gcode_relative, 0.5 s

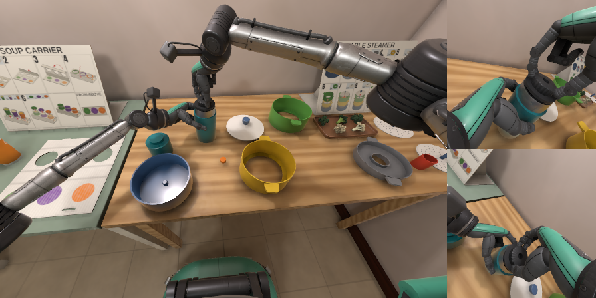R 611 19 177, -1 -2 -100, 93 37 -1, 39, tips 15 17 124, 24 71 125, 6 72 125, -9 40 60, -21 39 55. L 611 23 90, -9 -88 -46, -99 10 0, 72, tips 16 -3 124, 24 -90 126, 7 -90 125, -10 -43 56, -22 -42 51. Base. Head -5 39. Camera 168 -7 448, 64 -6 -77, -8 -100 2

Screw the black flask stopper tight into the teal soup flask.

T1 G91 G1 X0.7 Y-1.4 Z1.7 A0.2 B-1.4 C-58.2 S24.6
T1 M100 (thumb) 0.5 -2.8 0.2
T1 M100 (index) 0.5 2.2 0.7
T1 M100 (middle) 1.0 1.6 0.3
T1 M100 (ring) 0.0 0.8 -1.7
T1 M100 (little) -0.3 1.1 -1.5
T2 G91 G1 X0.0 Y0.0 Z0.0 A0.0 B0.0 C0.0 S57.4
